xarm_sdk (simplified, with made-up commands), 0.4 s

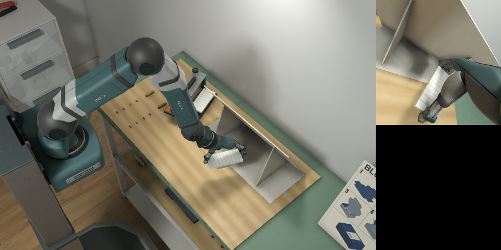R 526 -205 135, -2 -7 -100, 94 -33 1, 96, tips 16 -21 118, 21 113 119, 4 113 121. Base. Camera -62 -895 1467, 33 52 -78, 83 -56 -2
arm.set_servo_cartesian([525.7, -204.7, 134.5, 179.6, 4.2, 70.6])
arm.set_gripper_position(850)
arm.move_thumb(15.8, -20.7, 118.1)
arm.move_index(21.2, 113.4, 119.3)
arm.move_middle(4.2, 112.9, 121.1)
base.move(0.0, 0.0, 0.0)

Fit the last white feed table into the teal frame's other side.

arm.set_servo_cartesian([499.7, -143.2, 191.8, 180.2, 4.0, 76.0])
arm.move_thumb(14.9, -0.7, 123.1)
arm.move_index(21.0, 98.1, 124.2)
arm.move_middle(4.2, 101.9, 123.1)
base.move(0.1, 0.0, 0.0)
